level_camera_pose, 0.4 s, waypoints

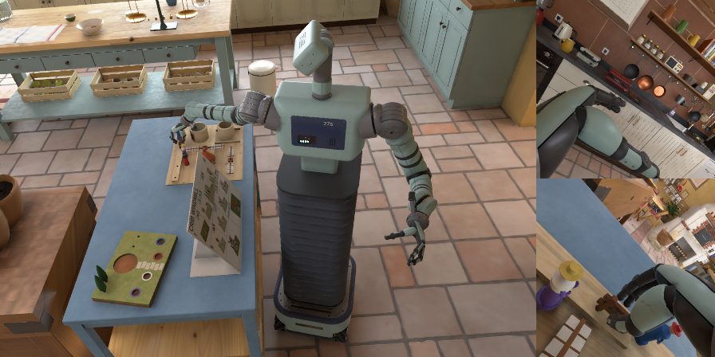R -523 1245 1623, -5 100 -1, -100 -5 -3, 22, tips 13 22 104, 18 56 105, 3 56 105. L 321 990 728, -88 9 -46, -46 3 89, 81, tips 13 10 103, 18 -89 104, 3 -89 105. Base. Camera 2134, -4 68 73, 100 6 0
R369811656495600499400495497022t500500500i500500500m500500500 L580747432412509454454503589081t500500500i500500500m500500500 B500500500

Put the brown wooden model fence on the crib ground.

R369811656494600499400494496014t500504500i500495500m500495500 L580747432412509454454502589081
